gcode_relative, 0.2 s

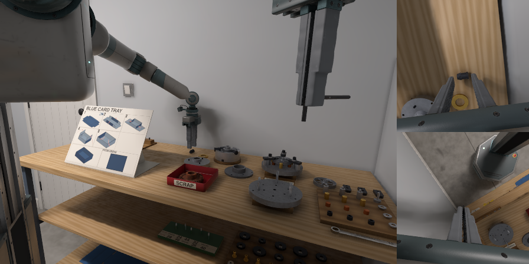R 425 -358 371, 0 0 -100, -6 100 0, 4. L 571 546 47, 0 0 -100, 75 66 0, 42. Base. Camera 167 -599 390, 35 91 -21, 93 -36 1

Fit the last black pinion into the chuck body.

T1 G91 G1 X0.0 Y0.0 Z0.0 A0.0 B0.0 C0.0 S0.0
T2 G91 G1 X-0.1 Y0.4 Z-3.3
